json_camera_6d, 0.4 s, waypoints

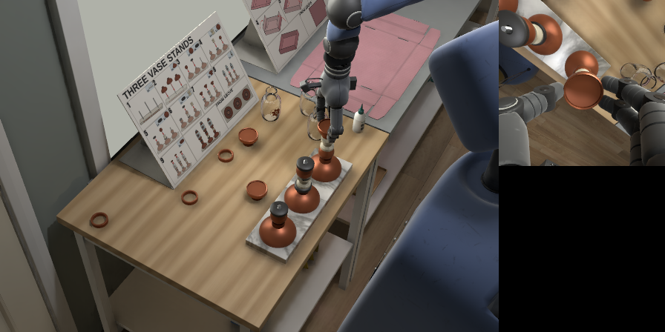R 201 -102 1723, -1 66 75, -10 -75 66, 48, tips 0 -35 177, 15 35 178, -15 35 178. Base. Camera 1399, 1 -67 -74
{"arm": {"position": [0.201, -0.102, 1.723], "rotation": [-0.995, 0.067, -0.072, -0.098, -0.746, 0.659], "gripper": 0.048, "thumb": [0.000, -0.035, 0.177], "index": [0.015, 0.035, 0.178], "middle": [-0.015, 0.035, 0.178]}, "base": [0.000, 0.000, 0.000]}

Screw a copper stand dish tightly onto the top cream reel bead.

{"arm": {"position": [0.202, -0.097, 1.728], "rotation": [-0.995, 0.062, -0.072, -0.095, -0.746, 0.659], "gripper": 0.033, "thumb": [0.000, -0.027, 0.175], "index": [0.015, 0.028, 0.177], "middle": [-0.015, 0.029, 0.176]}, "base": [0.000, 0.000, 0.000]}
